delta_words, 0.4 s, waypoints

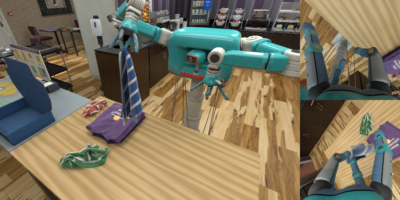R -126 199 724, -29 82 -49, 44 57 69, 0, tips 0 -7 125, 75 0 122, 0 4 127, -75 0 122. L 303 454 723, 0 100 0, -53 0 -85, 32, tips 0 23 123, 93 0 112, 0 -23 123, -95 0 110. Base. Camera 1590, -1 55 84, 100 2 0

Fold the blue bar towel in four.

R right 1 tipaway 0t500528479i501500500m500457464r500500500 L right 1 tipaway 0 open 1t500500500i503500497m500500500r498500498 B500500497
